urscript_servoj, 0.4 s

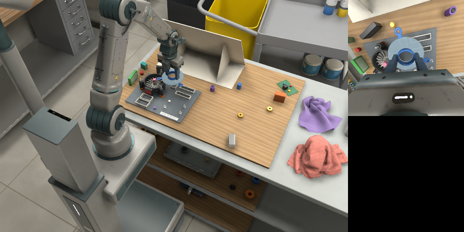R joints -5 24 -9 121 5 32 -1, 499 -23 125, 8 -2 -100, -11 -99 1, 46. Torso joints 524. Base. Camera -474 -606 1180, 55 33 -77, 48 -88 -3
servoj([-0.0877, 0.4131, -0.1563, 2.1033, 0.0907, 0.5548, -0.0152])
rq_move(148)
set_torso([0.524])
set_base([0.000, 0.000, 0.0000])

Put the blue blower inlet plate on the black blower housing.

servoj([-0.2877, 0.3850, -0.1632, 2.1240, 0.0787, 0.6336, 0.2526])
rq_move(168)
